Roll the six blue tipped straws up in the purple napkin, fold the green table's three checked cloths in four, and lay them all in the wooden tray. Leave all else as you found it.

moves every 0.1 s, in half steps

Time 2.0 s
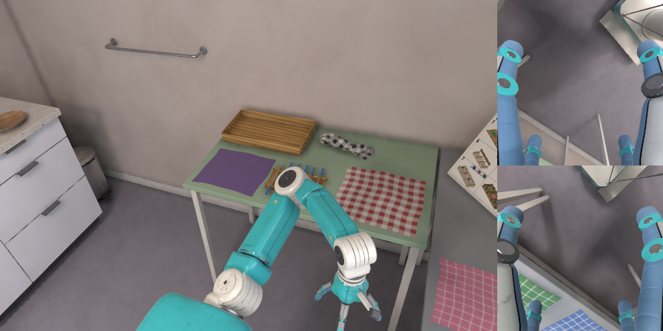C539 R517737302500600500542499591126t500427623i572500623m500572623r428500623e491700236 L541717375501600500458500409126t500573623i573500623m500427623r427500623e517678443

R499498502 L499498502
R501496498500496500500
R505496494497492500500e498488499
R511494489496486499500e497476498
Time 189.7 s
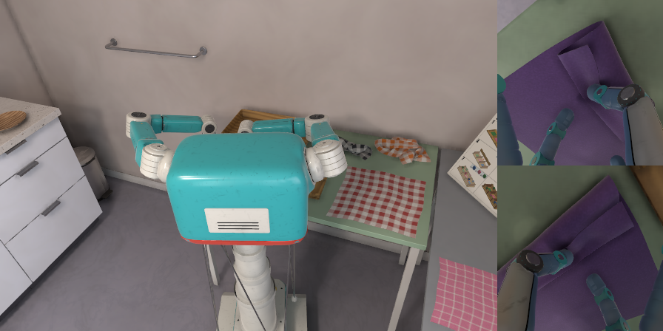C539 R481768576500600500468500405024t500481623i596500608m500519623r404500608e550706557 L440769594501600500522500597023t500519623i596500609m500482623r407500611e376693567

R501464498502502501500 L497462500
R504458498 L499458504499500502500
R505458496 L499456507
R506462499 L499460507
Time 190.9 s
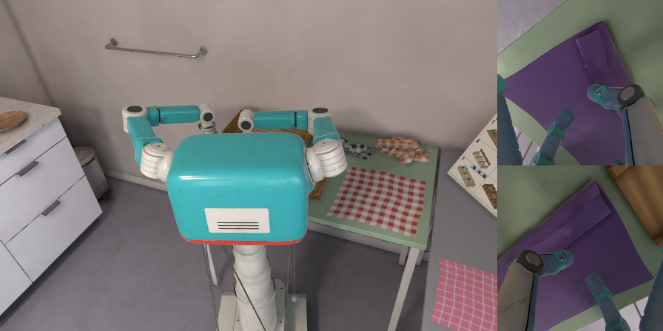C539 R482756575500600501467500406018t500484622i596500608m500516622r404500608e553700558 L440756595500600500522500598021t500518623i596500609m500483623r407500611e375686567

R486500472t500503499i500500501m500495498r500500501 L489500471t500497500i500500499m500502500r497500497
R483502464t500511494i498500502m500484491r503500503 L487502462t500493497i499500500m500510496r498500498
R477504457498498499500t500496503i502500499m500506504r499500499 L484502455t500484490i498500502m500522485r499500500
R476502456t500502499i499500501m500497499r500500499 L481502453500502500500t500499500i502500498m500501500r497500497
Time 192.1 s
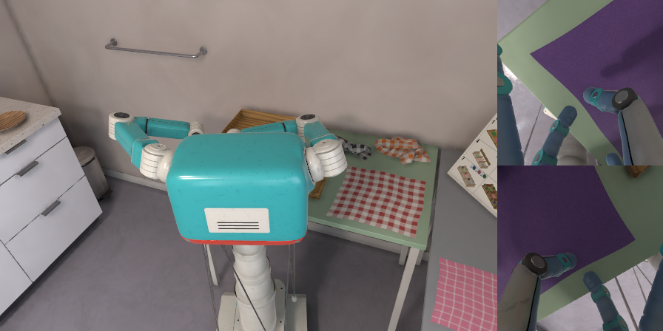C539 R470764553500600500468500405014t500486623i596500608m500514623r408500612e542706557 L430764572500600500523500597014t500514623i592500612m500486623r405500610e363688560

Rr498500498
R500500497
Rr498500498
Rr498500498
L500498500
R500502497 L500502500
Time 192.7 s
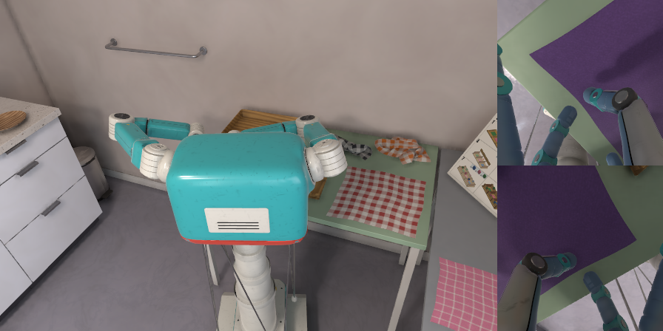C539 R470765553500600500468500405015t500486623i596500608m500514623r410500614e542707557 L430765572500600500523500597014t500514623i592500612m500486623r405500610e363689559

R500506497 L500506497
R500510497r496500497 L500510497
R500512497 L500514500501500498500
R500512497 L500516500
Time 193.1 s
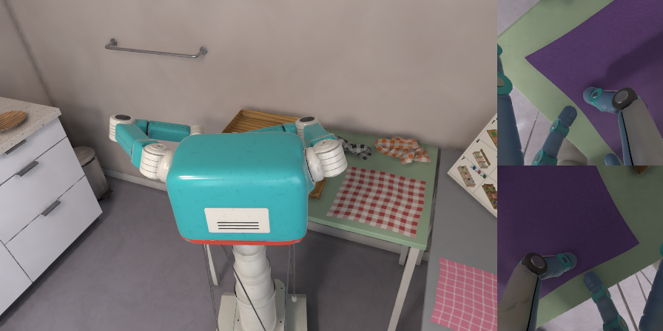C539 R470767553500600500468500405015t500486623i596500608m500514623r408500612e542708556 L430767572500600500523500597014t500514623i592500612m500486623r405500610e363690559

R498512496r497500497 L500516500500498500500
R498510496r497500497 L500512500
R500506497r497500497 L500508500
R501502498
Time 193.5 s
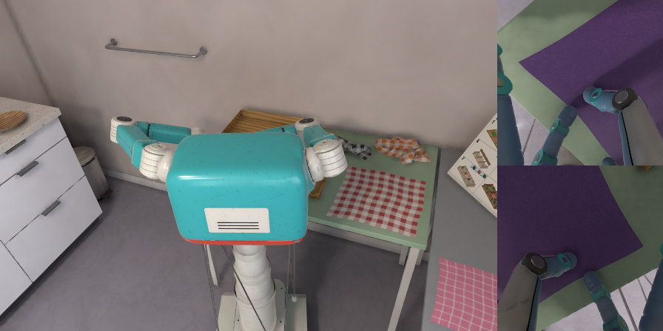C539 R469770552500600500468500405015t500486623i596500608m500514623r407500612e541709556 L430771572500600500522500597014t500514623i592500612m500486623r405500610e363692560

hold
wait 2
R498500499 L500498497
L498500499
R500502497 L498502499
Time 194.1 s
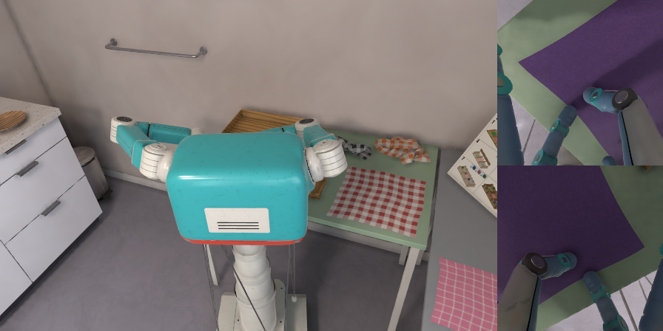C539 R469770552500600500468500405015t500486623i596500608m500514623r407500611e541710556 L430771572500600500522500597014t500514623i592500612m500486623r405500610e363692560

R501502498 L501504498
R501502498 L501504498
R501504498
L498504499t500501500
R500502500
Rm500501501
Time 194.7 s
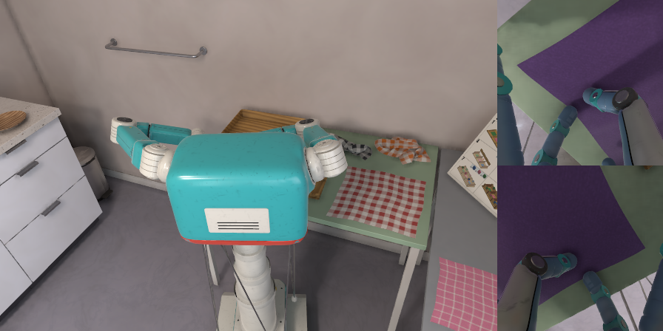C539 R469771552500600500468500405013t500486623i596500608m500513623r407500611e541710556 L430772572500600501522499597013t500514623i592500612m500487623r405500610e363693560

L498502499
hold
Lm500498501
Rm500502501 Lt500501501
Rt500499501
hold
Rt500504501m500496501 L500502500t500496501m500504501
Rt500505500 Lt500496500
R502502501t500505500m500495500 Lt500495500m500505500r499500499
Rt500505500m500495500 L500504500t500495500m500505500
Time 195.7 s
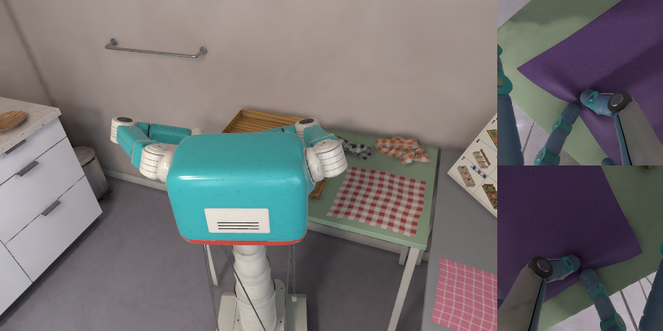C539 R469771552500600500468500405005t500491623i596500608m500509623r407500611e541710556 L431772572500600501522499597005t500509623i592500612m500491623r405500610e363693560

R503502502t500505500m500495500 L502502501t500495500m500505500
Rt500505500m500495500 Lt500496500r498500498
Rt500506500m500494502 L499504502t500495500m500503501
Rt500502499m500493502 L499504502t500497499m500502499
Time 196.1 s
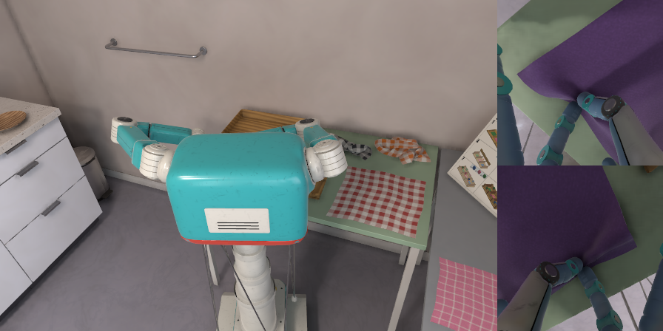C539 R469770553500600500468500405000t500494625i596500608m500506625r407500611e542710556 L431771573500600501522499597000t500506624i592500612m500493624r406500611e364693560

Rt500517490i498500502m500478485r498500498 L500504500t500485490i502500498m500521486r499500499
R502504501t500530477i495500504m500462465r501500501 L500504500t500473478i500500499m500536467r501500501
Rt500535468i495500504m500458448r503500503 L498502499t500466469i498500502m500543452r504500503
Rt500533469i495500504m500457449r505500504 Lt500468470i496500503r505500504
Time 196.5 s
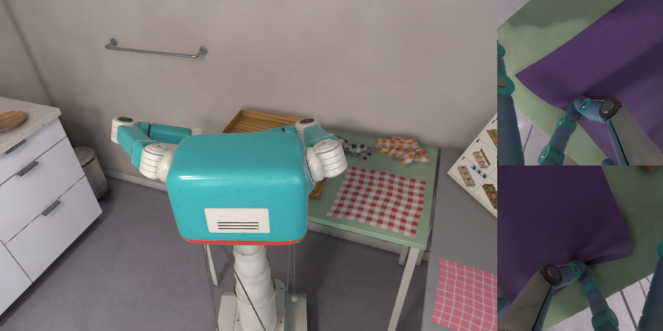C539 R469770553500600500468500405000t500498623i592500612m500503625r409500613e542710556 L431772573500600500522500597000t500501622i590500614m500497622r408500612e364693560

Ri495500504r505500504 Lt500471472i496500503m500539455r506500504
Rt500529472i495500504m500455448r504500503 Lt500472473r506500504
Ri494500504m500455447r503500502 Li497500502r505500503
Ri494500504 Lr506500503
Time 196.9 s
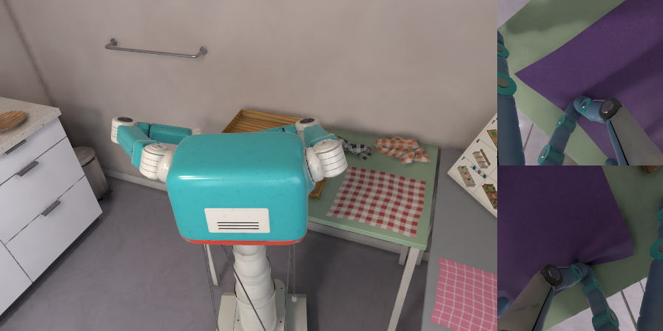C539 R469770553500600500468500405000t500500621i588500615m500505626r413500616e542710556 L431772573500600500522500597000t500501622i587500616m500496623r414500617e364693560

Ri494500504r502500501 Lr506500503
R501502498i494500503r502500501 L500498500i498500501r506500503
R501498498i497500502r503500502 L500494500m500541453r506500503
R501492498i498500501r504500502 L500490500i498500501
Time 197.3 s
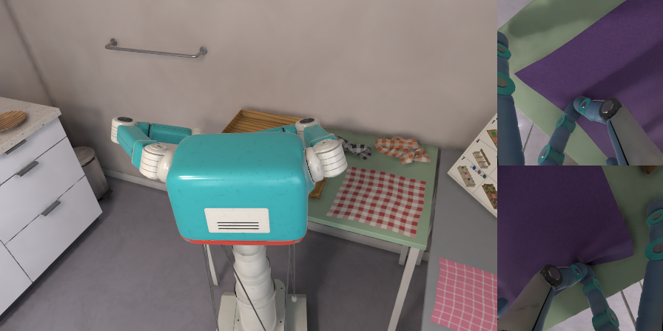C539 R470770553500600500468500405000t500500621i580500620m500505626r416500618e542710556 L431771573500600500522500597000t500501621i583500618m500495623r422500621e364693560

R501486498i498500501 L502482501498500499500t500472473i497500501
R502478501i499500500r502500501 L502478501i497500502
R502476504i499500500r503500501 L502476504i497500502
R502474504i498500501 L504476505t500473474i497500502
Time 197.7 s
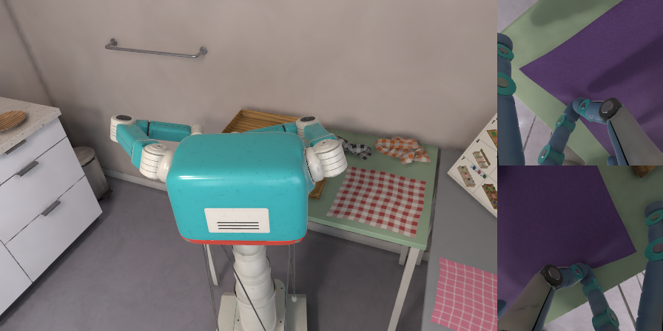C539 R470767553500600500468500405000t500500621i579500621m500505626r420500620e542708556 L431768573501600499522500597000t500500621i581500620m500494624r424500622e363691560

R504474505i497500501r503500501 L504476505i499500500m500541452
R504476508t500513490i496500502m500474477r504500502 L504476508t500478479i498500501m500537461r505500502
R504478511t500509492i494500503m500478482r506500503 L504478508t500483485i496500502m500531471r506500502
R504478511t500506494i494500502m500481486r506500503 L504478508t500489490i494500503m500524481r506500502
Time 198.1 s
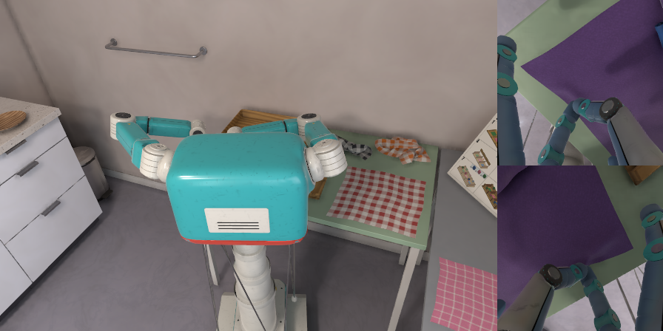C539 R471762555500600500468500405000t500500621i575500622m500506626r424500622e543705557 L432763575501600500522500597000t500500620i578500621m500494624r427500623e364688560

R504480508i494500502m500481486r506500502 L504480508t500496496i494500503m500515490r506500502
R504482505t500502497i494500502m500489492r506500502 L504482508t500502500i497500501m500503498r505500502
R502486504t500499500i501500500m500495497r501500500 L504486505t500501499i504500498r495500498
R502490501t500499499i508500497r492500497 L503490502i507500496m500502499r488500495
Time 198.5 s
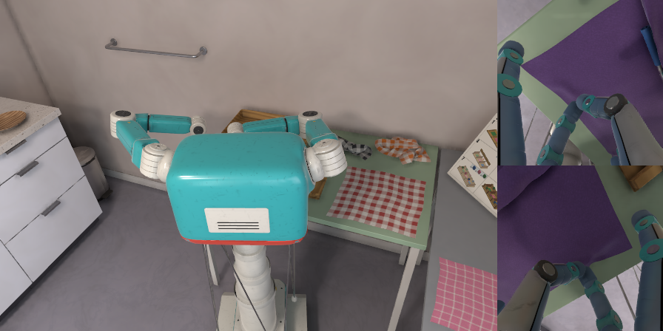C539 R472758557500600500468500405000t500497621i569500625m500506624r431500625e544703558 L433759577501600500522500597000t500505621i573500623m500495623r432500625e364686561

R502494501500502500500i512500495m500496497r488500495 Li509500495r486500494
Ri512500494r488500494 Li508500495r489500495
Ri509500495r491500495 Li506500496r492500496
R500498497i506500496m500496498r494500496 Li504500497m500503498
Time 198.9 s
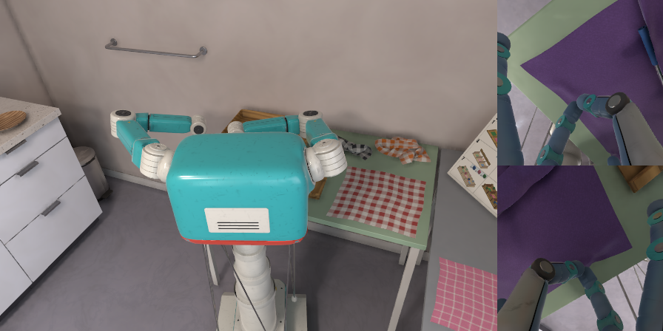C539 R472758558500600500467500406000t500496620i580500620m500506623r420500620e544703558 L433759578501600500522500597000t500505621i582500619m500495623r418500619e365686561

Ri504500497r496500498 Li503500498r497500498
hold
R500500497t500496501i504500498m500500499r496500498 L498500496t500502500i504500498m500498500r497500498
R498504496t500488502i508500495m500509501r493500495 L496504495t500511501i506500496m500490501r493500495
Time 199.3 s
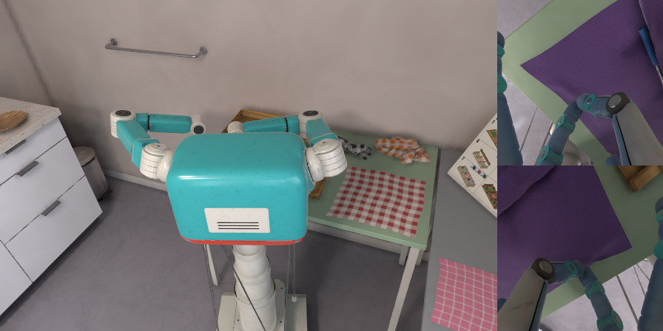C539 R472758557500600500467500406000t500496620i585500616m500506623r414500617e544703558 L433759577501600500522500597000t500505621i585500616m500495623r415500617e365686561

R498510493t500483502i510500493m500516501r491500493 L496508492t500516501i508500494m500484501r490500493
R498514493t500486501m500515501 L496510489i508500494m500485501r491500493
R496514492502498501500t500493500i504500496m500509500r495500496 L496512489502502501500t500507501m500491501r495500496
R497516490t500498500 L494514488t500502501
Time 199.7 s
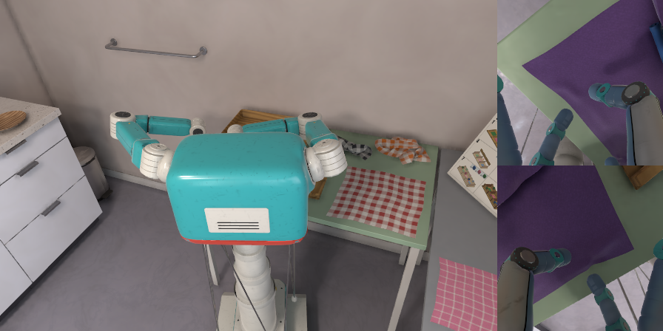C539 R471761556500600500467500406027t500479622i595500610m500519624r406500610e544704557 L432762576500600500522500597027t500521622i595500610m500481623r405500610e364688560

R497518490t500501501i501500499m500501500 L496516489t500500501m500499500
R496518492 L496516489t500499500m500501500
R498518493i502500498m500499500 L497518490
R499518494t500501500i503500497 L498518493t500499500
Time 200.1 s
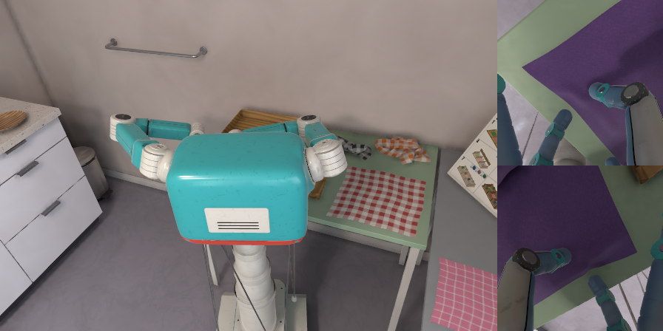C539 R470765555500600500468500405028t500479623i594500611m500521624r404500609e543707557 L431766574500600500523500597028t500521623i596500609m500479624r404500609e363690560

R500516497 L498516496
R500514500i502500498 L498514499t500499500
R500512500t500501500m500499499 L501512498t500499500m500501499
R500508497 L501508498
